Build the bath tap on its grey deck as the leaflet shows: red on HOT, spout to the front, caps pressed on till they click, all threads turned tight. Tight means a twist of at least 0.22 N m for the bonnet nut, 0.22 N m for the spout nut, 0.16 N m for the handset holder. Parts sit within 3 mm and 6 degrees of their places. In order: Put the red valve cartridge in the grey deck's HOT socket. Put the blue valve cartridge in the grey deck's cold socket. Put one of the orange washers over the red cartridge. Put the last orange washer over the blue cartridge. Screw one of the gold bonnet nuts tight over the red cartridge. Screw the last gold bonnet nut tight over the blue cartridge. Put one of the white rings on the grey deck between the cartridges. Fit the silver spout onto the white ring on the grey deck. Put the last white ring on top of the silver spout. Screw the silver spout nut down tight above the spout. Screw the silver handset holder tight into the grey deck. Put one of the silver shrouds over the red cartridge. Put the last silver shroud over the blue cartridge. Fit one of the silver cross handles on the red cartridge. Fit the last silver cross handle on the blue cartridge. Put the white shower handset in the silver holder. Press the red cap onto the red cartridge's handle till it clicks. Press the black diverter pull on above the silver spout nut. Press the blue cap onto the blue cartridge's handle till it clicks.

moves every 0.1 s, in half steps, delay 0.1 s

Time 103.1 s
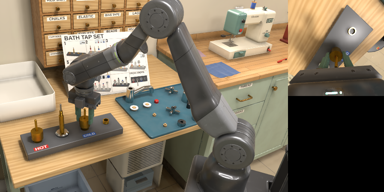C531 R460672483500600500591500459040e519553445

R503498499500602500500
R501498498500602500500
R501498498500604500500
R501498498500596500500
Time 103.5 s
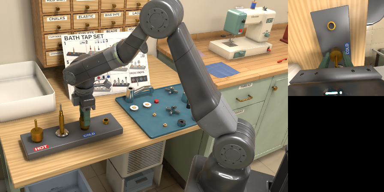C531 R460672483500600500537500407040e519553445

R503498499500558500500
R503498499500520500500
hold
hold
